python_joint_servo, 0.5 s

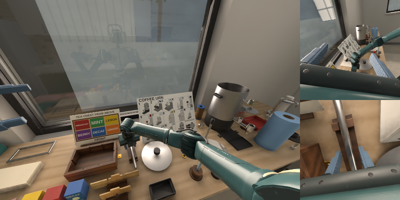R joints 57 6 -72 67 -134 82 51, 532 -4 25, 18 1 -98, 10 -100 0, 44. L joints 31 36 22 111 -68 88 -50, 421 252 449, 33 -94 -7, -89 -28 -37, 110. Torso joints 407. Base. Camera 117 -23 590, 84 -22 -50, -25 -97 0
right.servo_j([0.991, 0.113, -1.250, 1.173, -2.331, 1.439, 0.882])
right.gripper.move(0.044)
left.servo_j([0.544, 0.624, 0.375, 1.945, -1.186, 1.532, -0.879])
left.gripper.move(0.110)
torso.move(0.407)
base.move(0.000, 0.000, 0.000)

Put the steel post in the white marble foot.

right.gripper.move(0.000)
